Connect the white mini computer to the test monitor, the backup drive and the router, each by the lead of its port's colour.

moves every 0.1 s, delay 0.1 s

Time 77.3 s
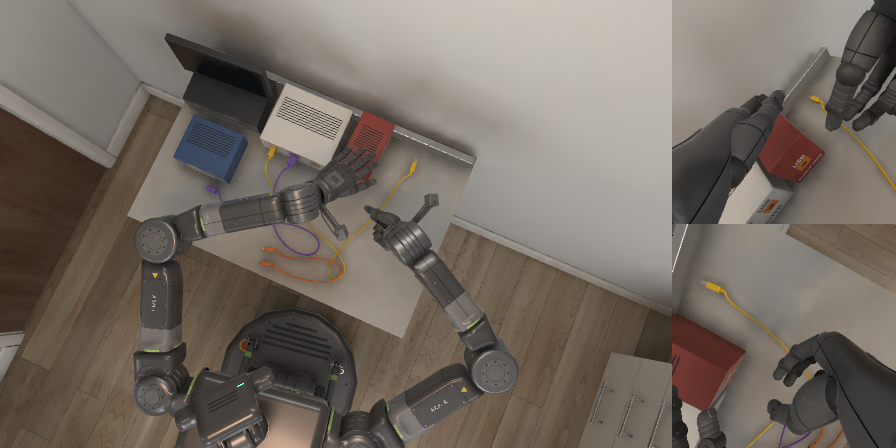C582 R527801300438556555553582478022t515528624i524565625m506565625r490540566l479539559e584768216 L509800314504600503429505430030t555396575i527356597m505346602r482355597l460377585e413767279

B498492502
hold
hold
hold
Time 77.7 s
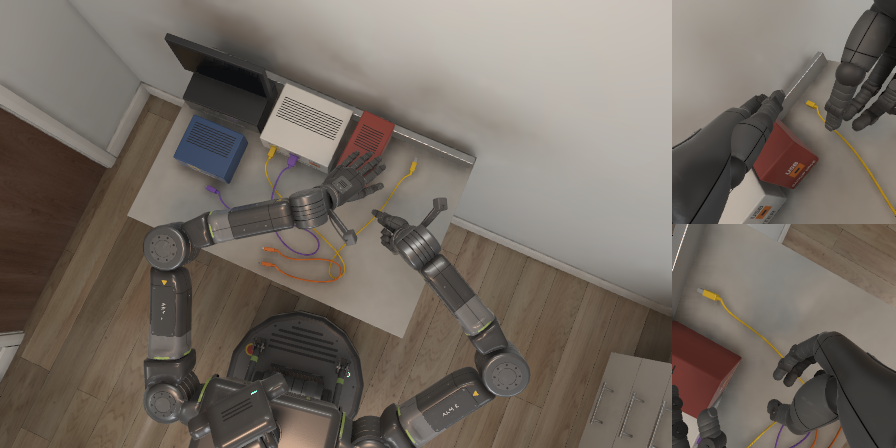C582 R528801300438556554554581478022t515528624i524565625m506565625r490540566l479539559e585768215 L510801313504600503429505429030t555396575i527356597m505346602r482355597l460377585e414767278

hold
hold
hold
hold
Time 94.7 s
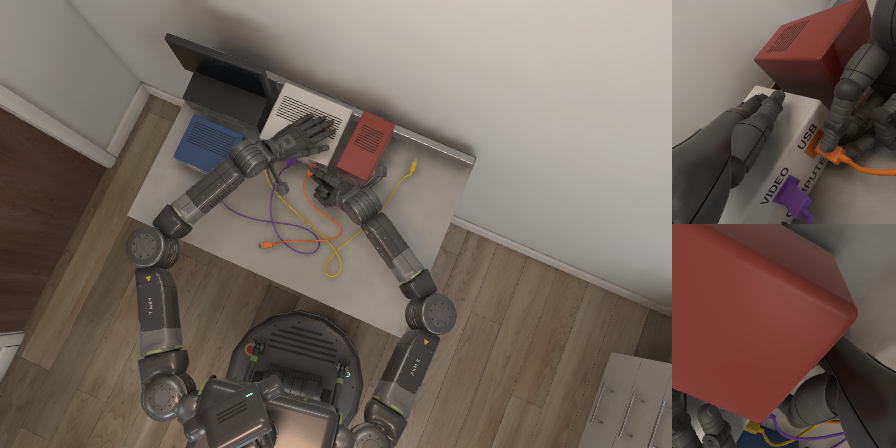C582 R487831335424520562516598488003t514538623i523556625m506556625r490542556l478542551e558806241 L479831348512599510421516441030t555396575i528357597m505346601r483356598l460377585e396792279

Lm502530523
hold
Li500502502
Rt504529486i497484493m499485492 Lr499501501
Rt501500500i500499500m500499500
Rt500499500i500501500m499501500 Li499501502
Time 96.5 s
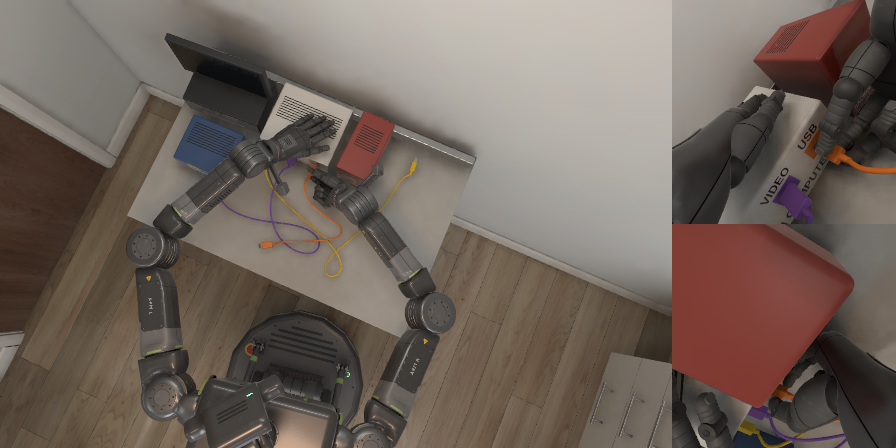C582 R486831333424526560524596488018t515531624i524563625m506564625r490541565l479540558e557804242 L480831348512599510420516442030t555396575i527357597m504346601r482355597l460377585e396792279

R499499498500498496500r500500501 Lm502530523r500501501
Rm500498500 Lr500500501
Rm500496499l501499501
Lr501501501
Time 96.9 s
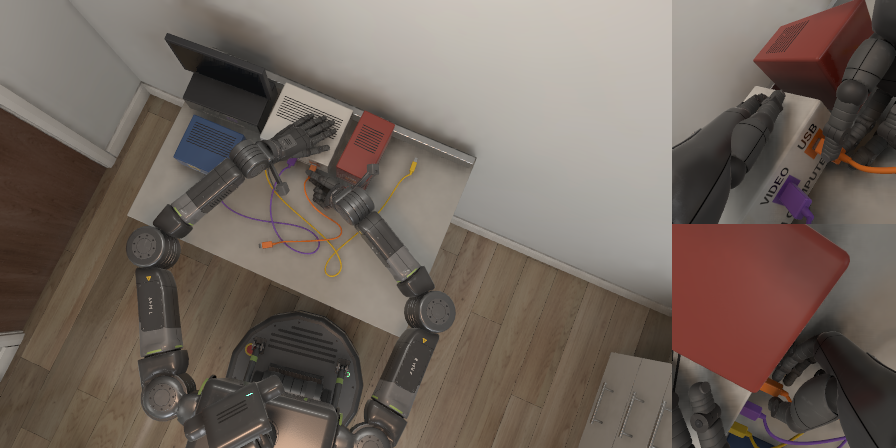C582 R486831332424530558529595489018t515531624i524563625m506565626r490541566l479539559e557802243 L480831348512599510420516442030t555396575i527357597m504346601r482354597l460377585e396792279

Lr501503503
Rm500499500 Lr501502502
Lr500501500
R501501501
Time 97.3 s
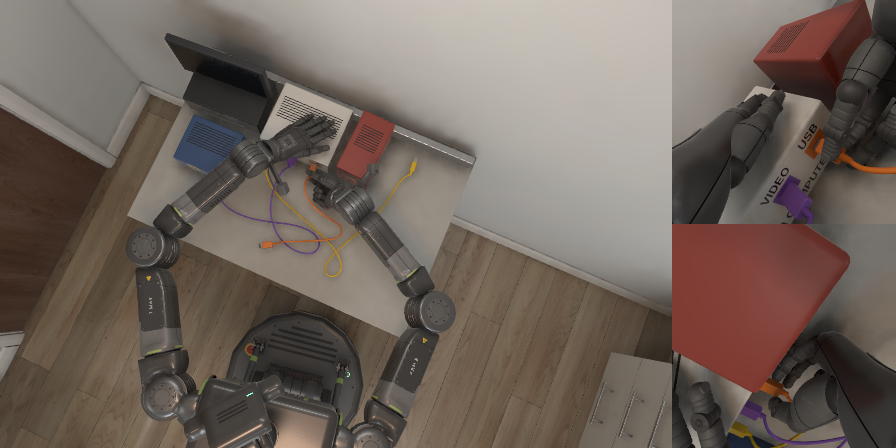C582 R486831332424530558529595489017t515531624i524563625m506563625r490541566l479539560e557802243 L480831348512599510420516442030t555396575i527357597m504346601r483355598l460377585e396792279

hold
Lr500499500
hold
Lm502529523r500501501
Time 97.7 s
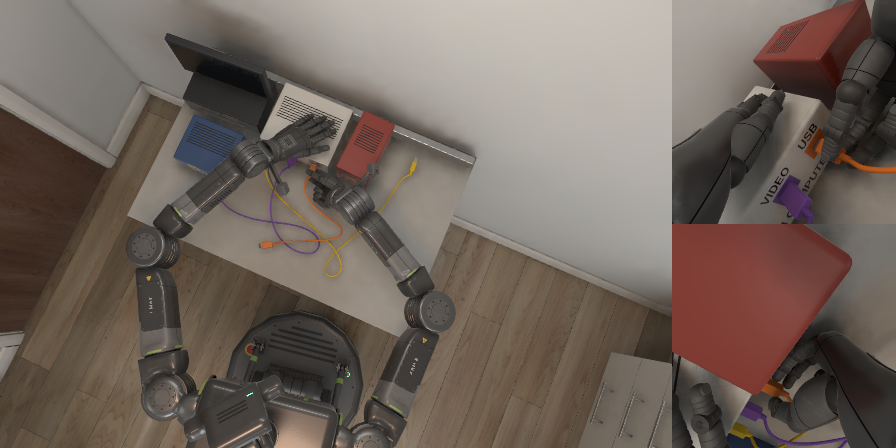C582 R486831332424530558529595489017t515531624i524563625m506562625r490541566l479539560e556802243 L480831348512599510420516442030t555396575i527357597m504346601r482354597l460377585e396792279

Rt500501500i500498500m500498500 Lr500501501
Rt500503500i500496500m500495500
Ri500496500 Li499501502
Rt500503500i500495500m500495500
Rt500503500i499500500m500495500 Lr500501501
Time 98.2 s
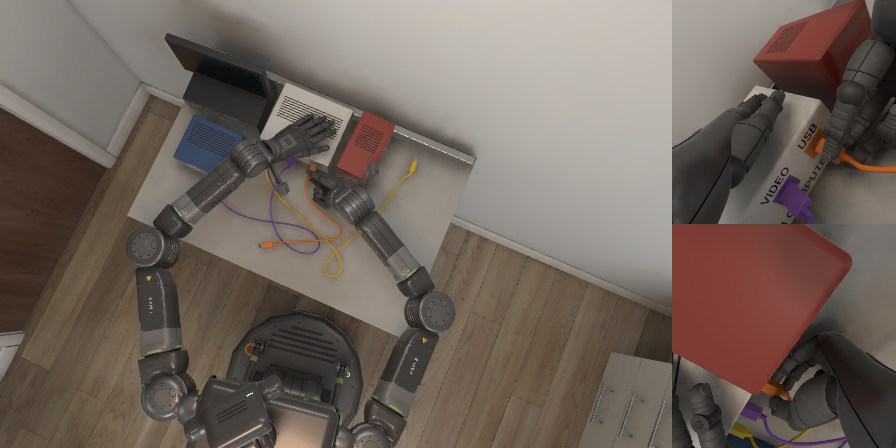C582 R486831332424530558529595489010t515534624i524559625m506558625r490541566l479539560e556802243 L480831348512599510420516442030t555396575i527356597m505346601r482355597l460377585e396792279

Ri500501500m500495500 Li499500500m501529523
Rt500499500i500498500m500499500 Li500500501
Rt502521492i498487496m499490494r500500499l500501499
Rt506541477i495477489m498481487r500500497l500500497
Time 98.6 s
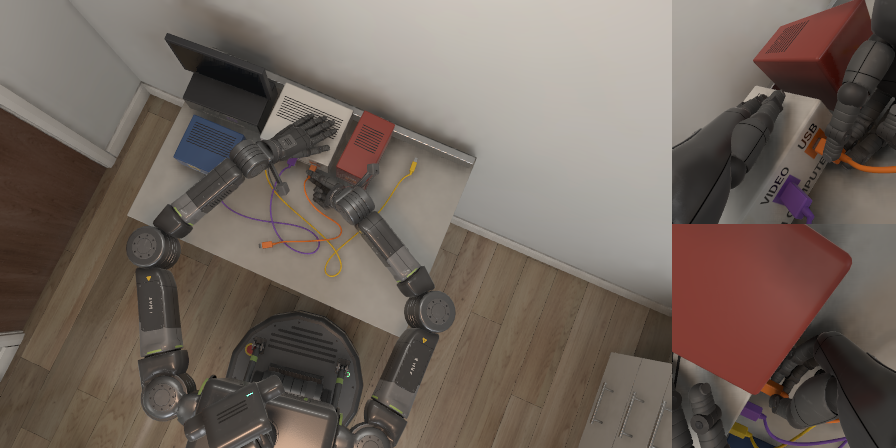C582 R486831332424530558529595489009t515534624i524559626m507555626r490541566l479539560e556802243 L480831348512599510420516442031t555396575i526356596m505346601r482355597l460377585e396792279

Rt509552462i494470483m497473481 Li500501501
Rt509550463i492471484r500500497l501500497 Li500502502
Rr500500497 Li500501501
Rt509549463i493470483r500500497l501501498 Li500501501r500501501
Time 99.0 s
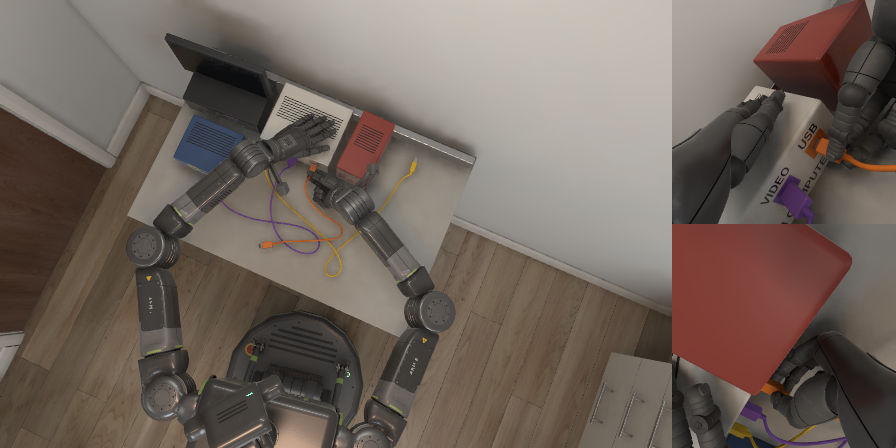C582 R486831332424530558529595489003t515538623i524557625m506554625r490540562l479539556e557802243 L480831348512599510420516442030t555396575i526357598m505346601r482355597l460377585e396792279

Rt509550463i493469483m497472481r500500497l500500498 Li501500500
hold
Ri493469483r500501497l500500498 Li500500499
Li500500499
Li500500499
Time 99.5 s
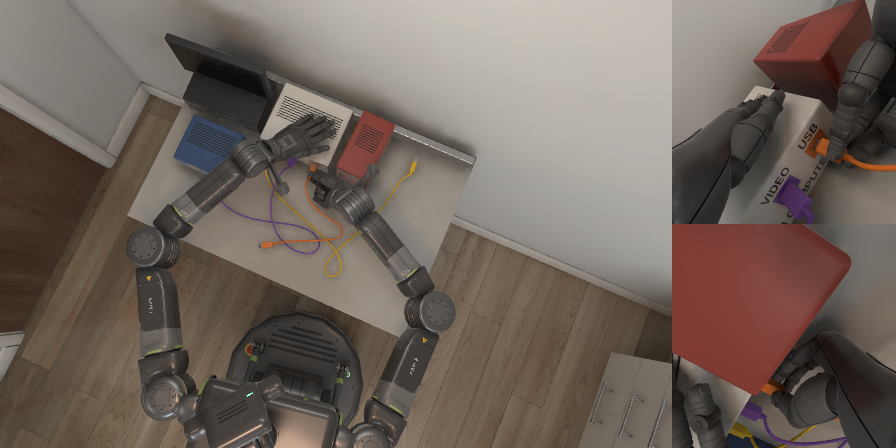C582 R486831332424530558529595489002t515538623i524557626m506554625r490541557l479540552e557802243 L480831348512599510420516442030t555396575i526357597m505346601r482355597l460377585e396792279

Ri493468482m497471480r499501498l500501499 Li501501500m501528523
Li501500498
Li501499497r500501502
R500499500499502501500t509551462i493468482r500501499l500501499 Li501498496
R500499500498502501500 Li501499496m501529523
Li501498495r500503503
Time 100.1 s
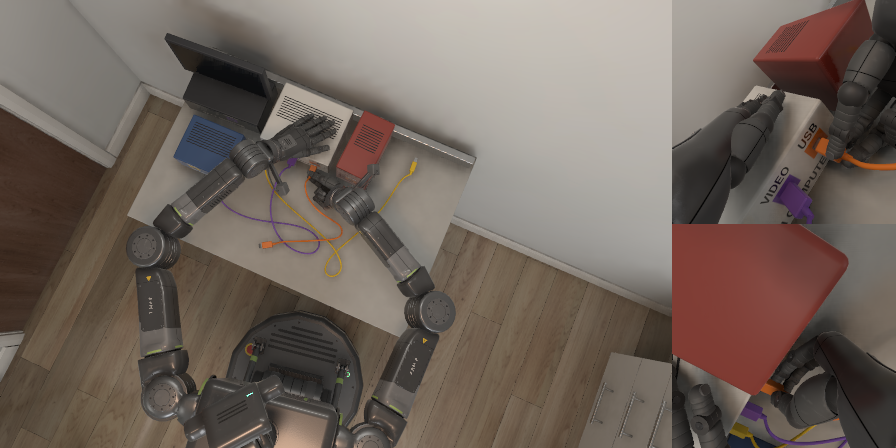C582 R486831332425530559528595487002t515538623i524557626m506554625r490542556l478541551e557802243 L480831348512599510420516442031t555396575i527355596m505345600r482355597l460377585e396792279

Li501498495r500504504
Li500501502r500503502
Li499502504m500530523r499501500
R500499501 Lr499501501
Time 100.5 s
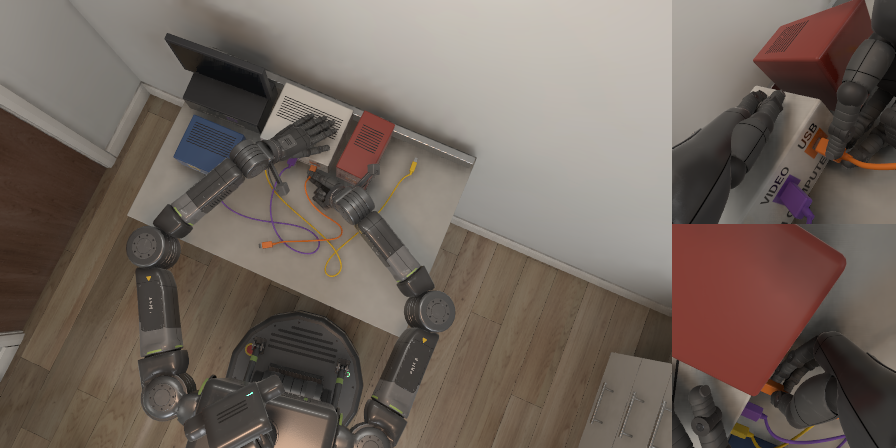C582 R486831332425530559528595486002t515538623i524556626m506554625r490543556l478541551e556801243 L480831348512599510420516442031t555396575i527355595m505345600r482355597l460377585e396792279

R502498505499502500500
R504496509499504501500 Li500501501r500501502
R506495512499504501500
R508495514500504501500 Li500501502
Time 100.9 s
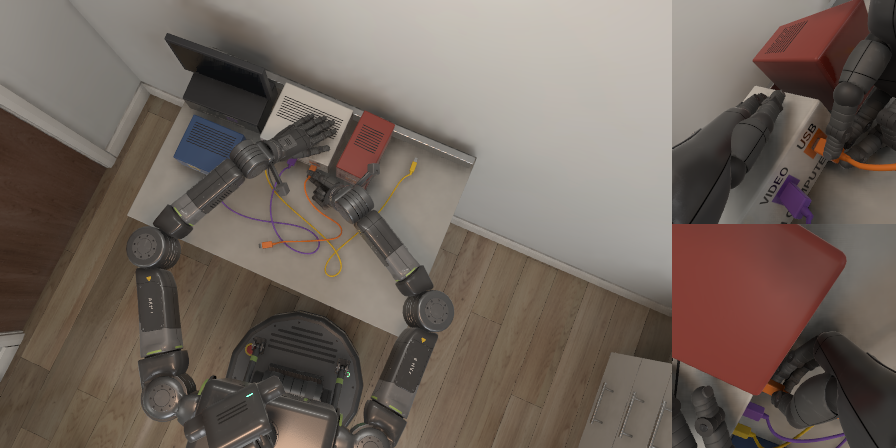C582 R486830333426531560526595484002t514538623i524557626m506554625r490543556l478541551e555801244 L480831348512599510420516442031t555396575i527356596m503345600r481355597l460377585e397792279

R508495514500504500500 Lm502530524
R508496513501503500500 Lr501501501
R507498508502500499500 Li500501501m503529524
R505501504504498499500 Li500502502r502502502
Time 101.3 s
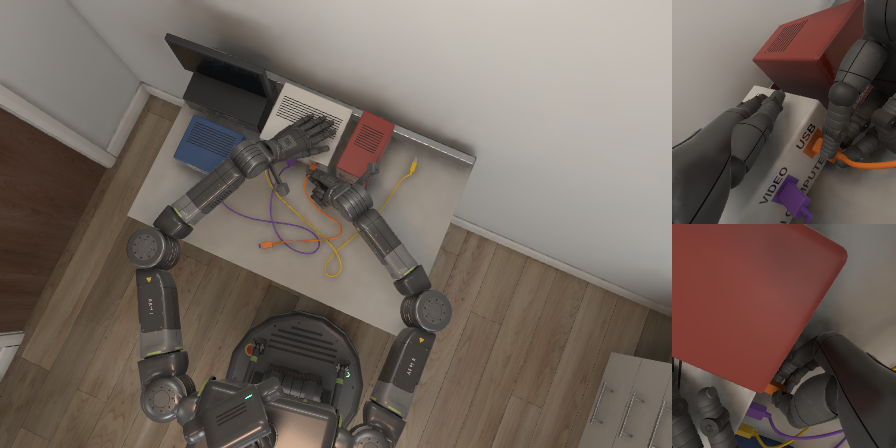C582 R485830333427531560526595482002t514539623i523557626m506554625r490543556l478541551e555801244 L479831348511599510420515441031t555396575i527356596m503345600r481354597l460377585e397792279

R504501503 Lm503530524
Li500502502
Lr501502502
Lm502530523
hold
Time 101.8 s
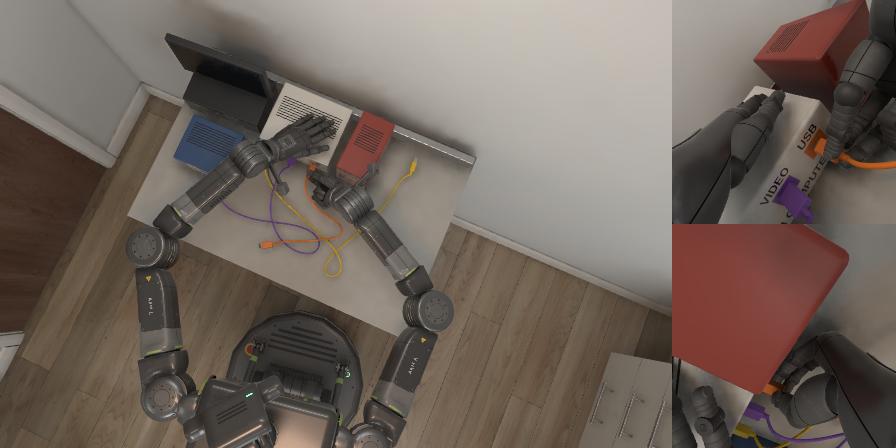C582 R486830333426530560527595485002t515538623i524557626m506554625r490543556l478541551e556801243 L480831348512599510421516441030t555396575i527357597m504346601r482356598l460377585e396792279

R505499507500501500500
R507497510500503500500
R508496513499504500500 Lm503529523r501502502
R510495516500505500500
R511495517500505500500
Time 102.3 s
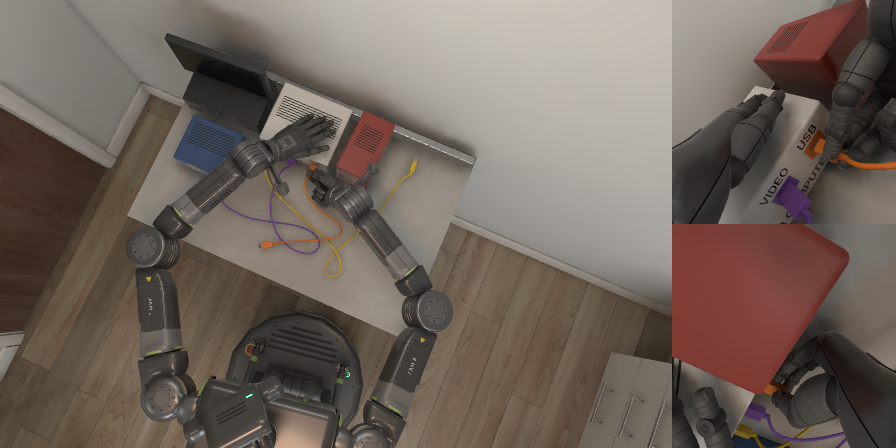C582 R486830334427531560526595483002t514539623i523557626m506554626r490543556l478541551e554801244 L479831348512599510421516441030t555396575i527357597m504346601r483356598l460377585e397792279

L498521497r501502503
R509496510502501500500
R506499504504498499500 Lr500502502
R505501501504497499500
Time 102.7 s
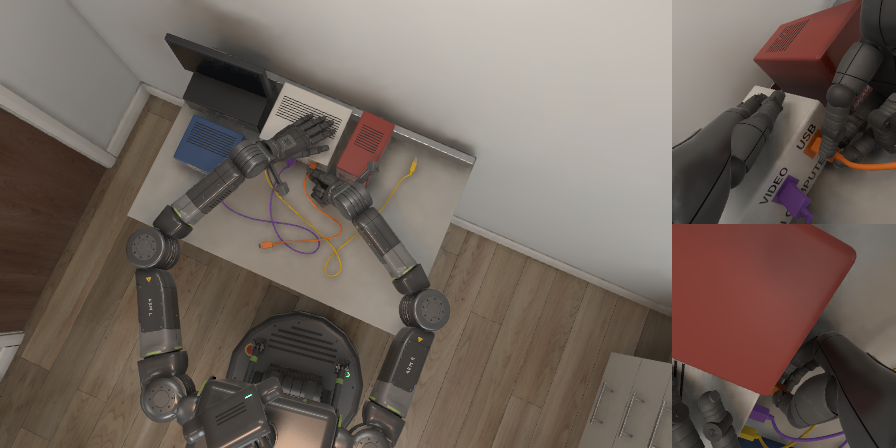C582 R486830334427532561526595482002t514539623i523557626m506555626r490543556l478541551e554801244 L479831348512599510421515441030t555396575i527356596m504345600r483355598l460377585e397792279

hold
hold
Lm503530523r500502503
Li499501502
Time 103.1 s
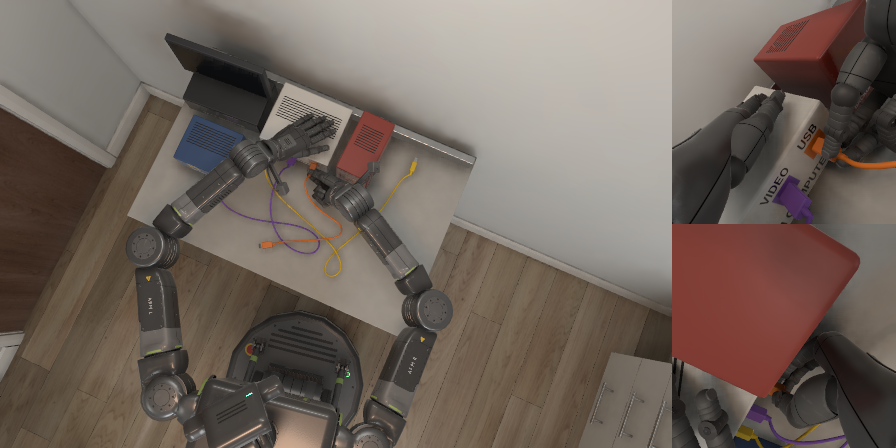C582 R486831334426531560527595485002t514539623i524557626m506554626r490543556l478541551e555801244 L479831348512599510420516441030t555396575i527357597m504346601r483356598l460377585e396792279

Lr500501502
R503499502
R502500501501500500500 Li499503503m503529523r499501501
R501500501502500500500 Li499503504r500503503
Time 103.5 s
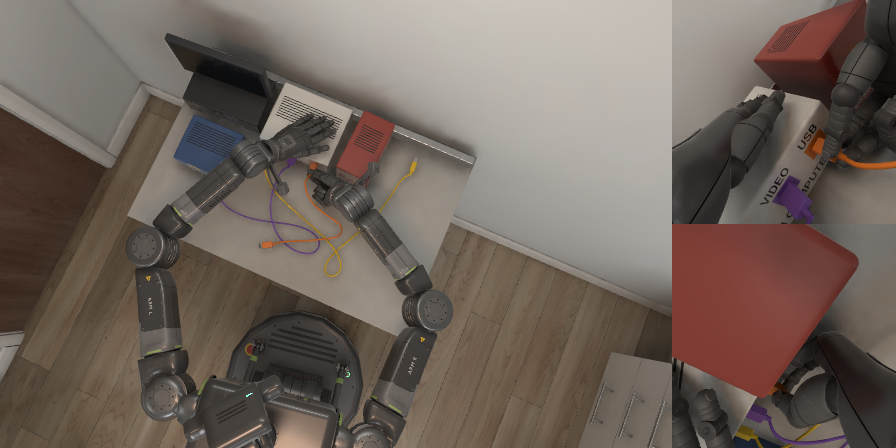C582 R486831334426530560527595485002t514539623i524557626m506554626r490543556l478541551e555801244 L480831348512599510421516441030t555396575i527357597m504346601r483355598l460377585e396792279

R500500500 Li499502502
R500500500 Lr499501500
Lr499501501
Li500500499m503528522r499501501
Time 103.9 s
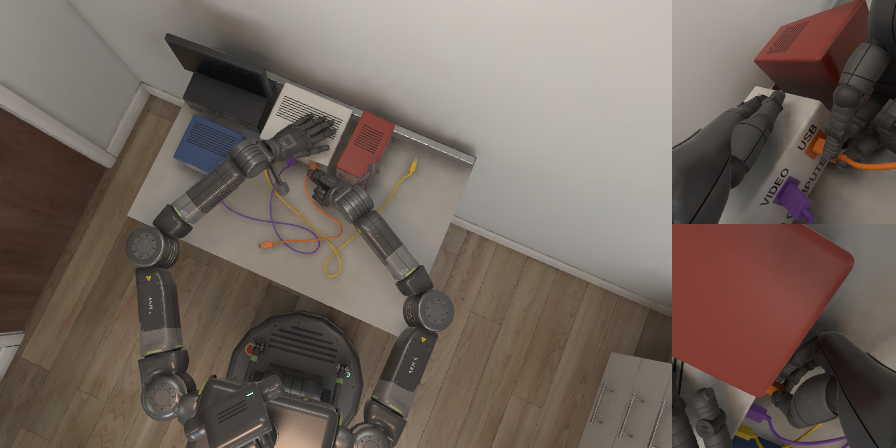C582 R486831334426530560527595487002t515539623i524557626m506554626r490543556l478541551e556802243 L480831349512599510420516442030t555396575i526357597m504346601r482356598l460377585e396792279

Li500501500
hold
Li500502502
R500500500 Li500500501r499501501
hold
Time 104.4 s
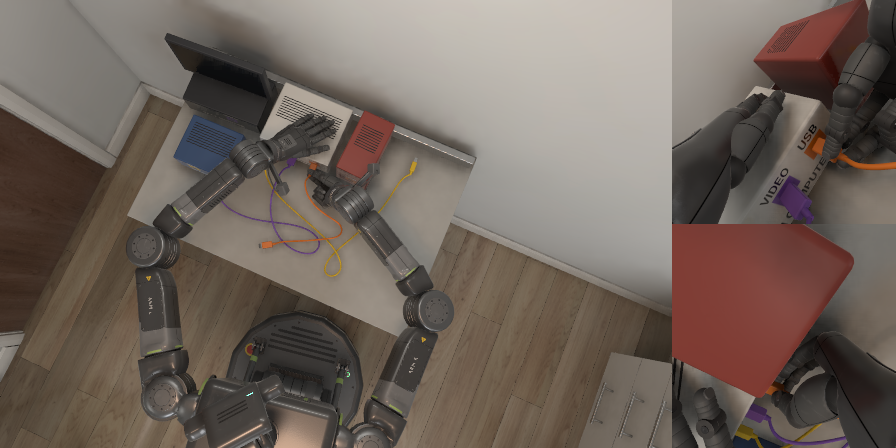C582 R486831334426530560527595487002t515539623i524557626m506554626r490543556l478541551e556802243 L480831348512599510420516442030t555396575i527357596m504346601r482355598l460377585e396792279

Li500501502
Lm503528522
Li500501501m503527522
hold
R500500500
hold
Rt510550464i493468482 Lr500501501
Rt507541476i495476488m498479486r500499502l500499501
Rt502514495i498493496m499496495r500498506l501498506
R501500501t500494501i500506499m500508499r500497506l501498505
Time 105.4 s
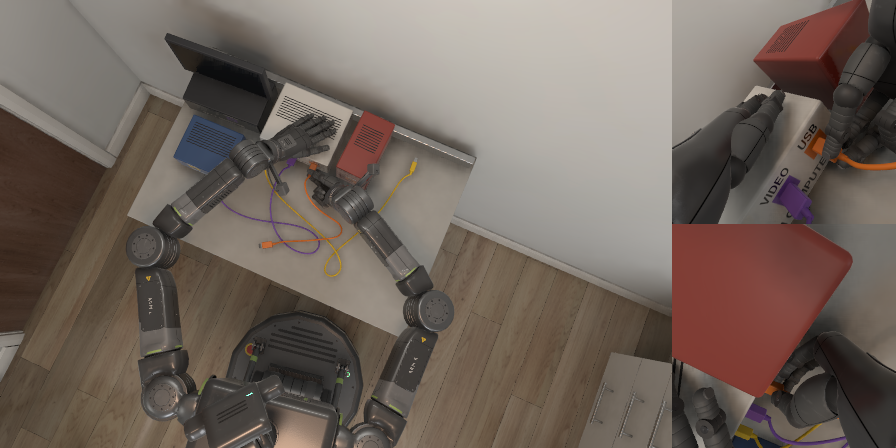C582 R486831333426530560527595487003t515538623i524557626m506555626r490542557l478541552e556802243 L480831348512599510420516442030t555396575i527356597m505346601r482355597l460377585e396792279

Rt500491501i500507499m500510499r500499507 Li500502502
Rt500489501i500506499m500509500l500500502
R502500499t500494501i500503500m500504501r500501503
R508498495t500499501m500500501l500500502 Li499502502
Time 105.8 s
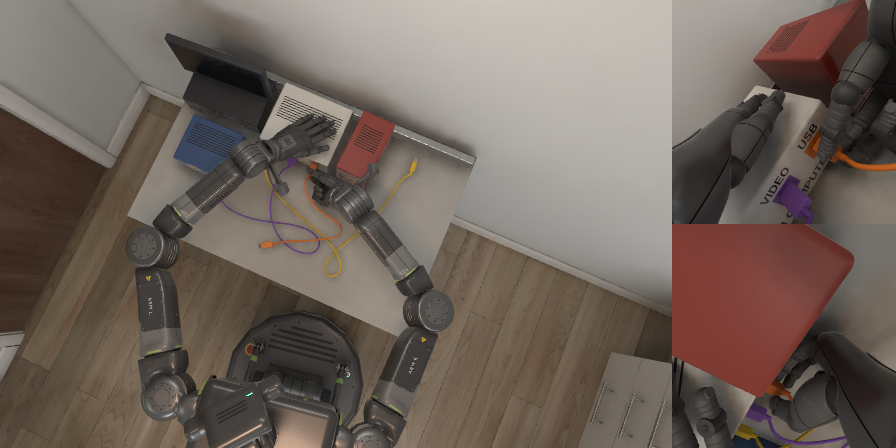C582 R486831334426530560527595487021t515529624i524564625m506565625r490540565l478539557e556802243 L480831348512599510420516442030t555396575i527356597m505346600r483355597l460377585e396792279

R514494490499500498500t500501500r500500501 L498520497m502527522
R513479488497500493500l501500502 L498515497
R506464489494500487500 L499509498m501527522r499501502
R500454492493500484500i500499500 L500503498
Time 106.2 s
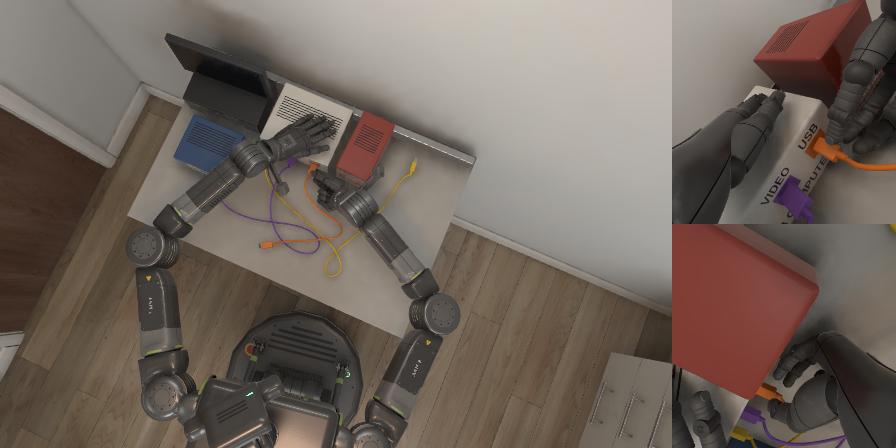C582 R490828330427533560531594485021t515529624i524565625m506565626r490540566l479539559e559799242 L480831348512599510420516442030t555396575i527357597m505346601r483355597l460377585e396792279

R496453493492500483500 L500498498r499500500e517487503
R495453494493500483500 L500495497i500499499m500524519r500499499
R495455493493500484500 L499492497
R496463494494500487500 L498488496m500521516
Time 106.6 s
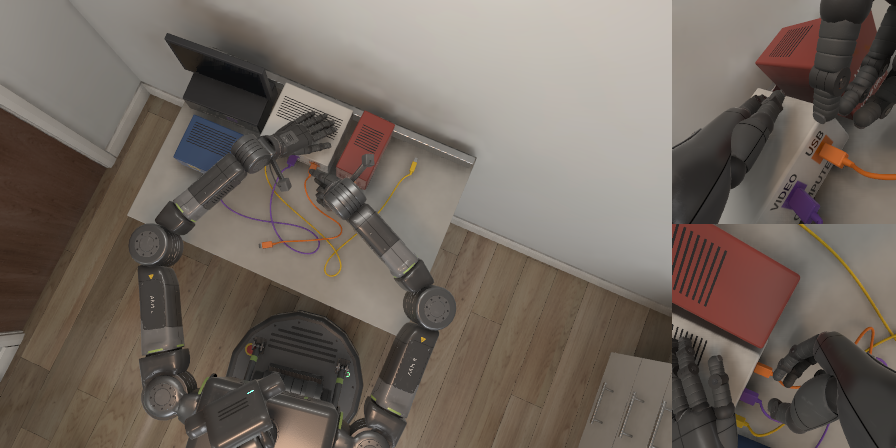C582 R489809327438556555553581476020t515529624i524564625m506564626r490540566l479539560e549778247 L480827349508599507420510441026t555396575i526358598m505353609r482355597l460377585e399788280

R497473495496500491500 L497483496
R499485497498500495500 L496474495m500513508
L494465494m500504502
L491456491m499487491
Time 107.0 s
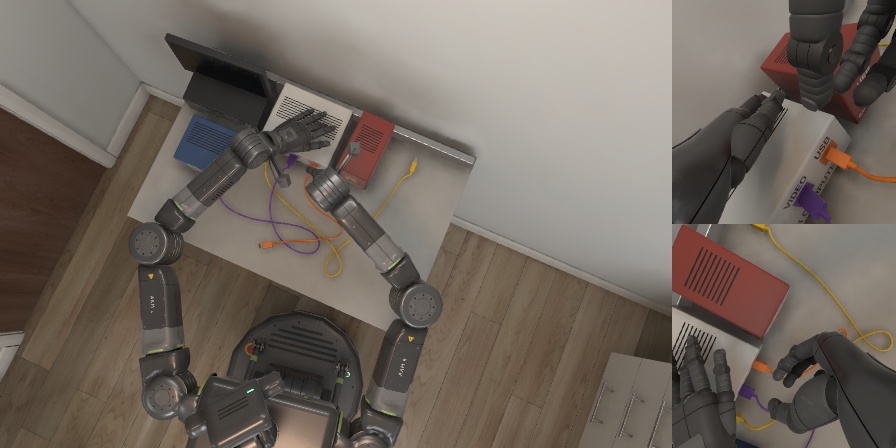C582 R488800326445566552561574472020t515529624i524564625m506564626r490540566l479539560e543772248 L479819348505600504419506441017t555396575i526357597m505372623r482355597l460377585e400783280

L488453488m499482487e491476496
L488459489m499484487
L490470491m500490491
L495484495m500492492
